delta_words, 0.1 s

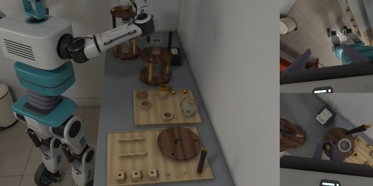R 57 698 1450, 28 94 19, 55 0 -83, 21. L -598 640 1449, -12 97 -23, 89 0 -45, 128. Base. Camera 984, 0 63 78, 100 0 0

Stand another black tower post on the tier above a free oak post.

R right 1 down 5 close 8 L right 0 B500500500
